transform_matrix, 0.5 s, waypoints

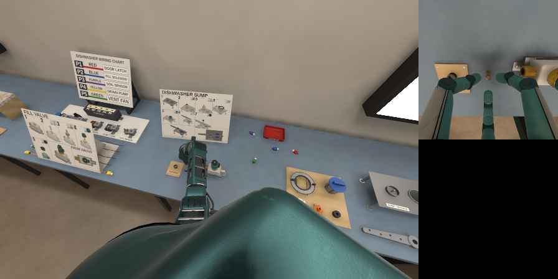R 437 -310 879, -1 0 -100, -100 3 1, 34, tips 0 -25 153, 22 13 152, -22 13 152. Base. Head -49 54. Camera 78 -55 1716, 38 -44 -81, -75 -66 0
matrix: -0.029 -1.000 -0.007 0.437 -1.000 0.029 0.002 -0.310 -0.002 0.007 -1.000 0.879; gripper: 0.034; thumb: 0.000 -0.025 0.153; index: 0.022 0.013 0.152; middle: -0.022 0.013 0.152
base: 0.000 0.000 0.000
head: -0.849 0.951

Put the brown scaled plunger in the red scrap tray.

matrix: -0.021 -1.000 -0.004 0.437 -1.000 0.021 0.003 -0.310 -0.003 0.004 -1.000 0.851
